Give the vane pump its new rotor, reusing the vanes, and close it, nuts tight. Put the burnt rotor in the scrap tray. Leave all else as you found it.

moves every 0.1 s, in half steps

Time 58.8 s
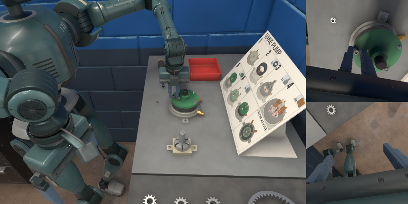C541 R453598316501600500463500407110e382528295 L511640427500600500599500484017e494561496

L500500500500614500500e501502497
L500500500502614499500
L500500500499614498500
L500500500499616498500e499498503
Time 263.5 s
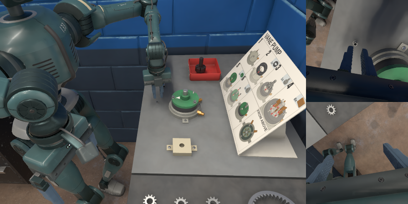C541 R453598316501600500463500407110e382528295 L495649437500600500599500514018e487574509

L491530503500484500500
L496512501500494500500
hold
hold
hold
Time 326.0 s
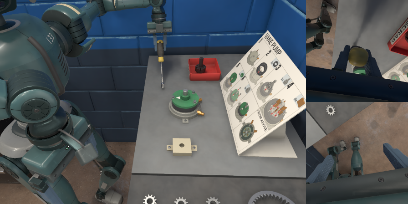C541 R453598315501600500463500407110e389520282 L500622492500597474600500502032e427574523

L499552562517500500500
L501556559517500500500
L501560555517500500500
L500562547517500500500
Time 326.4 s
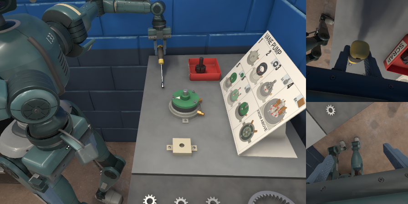C541 R453598315501600500463500407110e389520282 L499634504500599484600500502032e425574523

L501562542517500500500
L502560533515500499500
L500560528515500499500e510502498
L499556522513500500500e510504498
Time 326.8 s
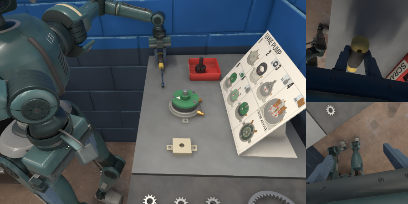C541 R453598315501600500463500407110e389520282 L499648511500600493600500502032e427574523

L502552516513500500500e516500498
L502546510511500500500e516498498
L500538506509500501500
hold
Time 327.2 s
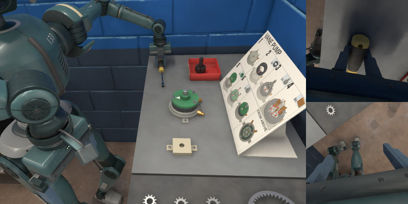C541 R453598315501600500463500407110e389520282 L499656513500600499600500501032e430574523

L501506502
hold
hold
L501506502504500501520
hold
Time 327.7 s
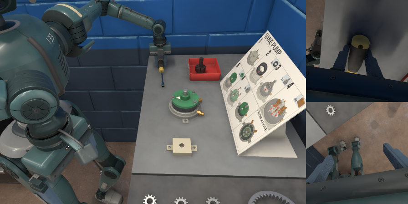C541 R453598315501600500463500407110e389520282 L499657513500600500600500502039e431574523

L500504500502500499500
hold
hold
hold
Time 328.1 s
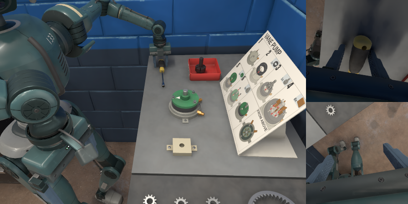C541 R453598315501600500463500407110e389520282 L499657513500600500600500501052e431574523

L500492500
L500480500
L500458500
L499434498
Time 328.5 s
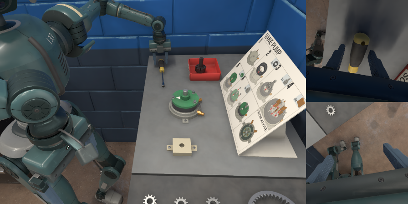C541 R453598315501600500463500407110e389520282 L499650513500600500600500502052e429573523

L494420496
L488416490e477502502
L483414483e479504501
L480414480e481504501
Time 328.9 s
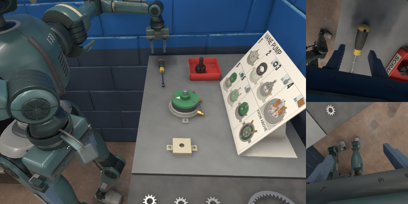C541 R453598315501600500463500407110e389520282 L497631510500600500600500502052e423573523

L480418480e487502500
L480424480e494500500
L483440483e494504500
L490460489
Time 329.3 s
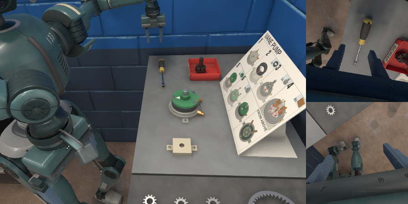C541 R453598315501600500463500407110e389520282 L493616506501600500600499502052e421574523

L494480496
L497494499
hold
hold
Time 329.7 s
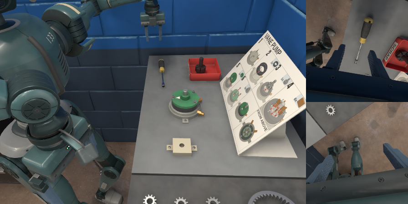C541 R453598315501600500463500407110e389520282 L492614506500600500600500502052e421574523

hold
hold
hold
hold
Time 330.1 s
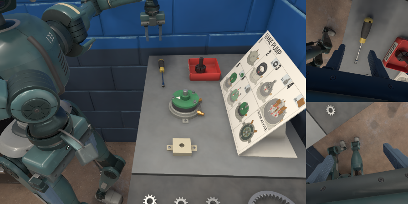C541 R453598315501600500463500407110e389520282 L492614506500600500600500502052e421574523

hold
hold
hold
hold
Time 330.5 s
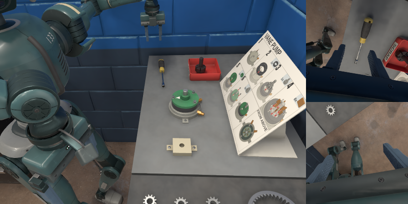C541 R453598315501600500463500407110e389520282 L492614506500600500600500502052e421574523

done
